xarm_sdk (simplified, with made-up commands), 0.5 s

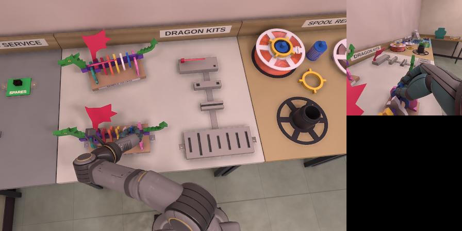R 494 224 131, 67 -2 -74, 1 -100 3, 2, tips 14 31 104, 18 46 105, 4 45 105. Base. Camera 213 139 981, 35 -6 -93, -11 -99 3
arm.set_servo_cartesian([493.5, 223.5, 130.9, 177.3, -42.2, 2.2])
arm.set_gripper_position(19)
arm.move_thumb(13.7, 31.2, 104.3)
arm.move_index(17.9, 45.7, 104.9)
arm.move_middle(3.6, 45.4, 105.4)
base.move(0.0, 0.0, 0.0)

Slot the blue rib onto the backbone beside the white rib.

arm.set_servo_cartesian([492.5, 224.0, 111.9, 176.2, -43.1, 2.9])
arm.set_gripper_position(0)
arm.move_thumb(14.7, 47.3, 98.2)
arm.move_index(17.0, 36.1, 100.8)
arm.move_middle(4.2, 38.9, 102.5)
base.move(-0.1, 0.1, 0.0)
